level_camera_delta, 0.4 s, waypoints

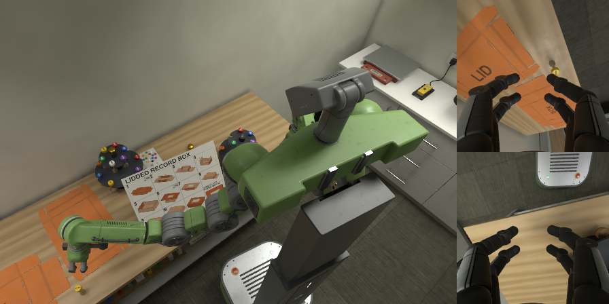R 358 1190 948, 0 100 0, -89 0 -45, 46, tips 18 -31 146, 18 31 147, -18 31 147, -18 -31 147. L -488 1149 384, -25 97 -2, 10 0 -100, 43, tips 19 29 147, 18 -29 146, -18 -28 146, -18 28 147. Base. Camera 1324, 3 79 61, 100 -4 0

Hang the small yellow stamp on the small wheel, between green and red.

R500500500500500500501t500500500i500500500m500500500r500500500 L460567425501480495501i500500500m500500500r500500500 B500500500
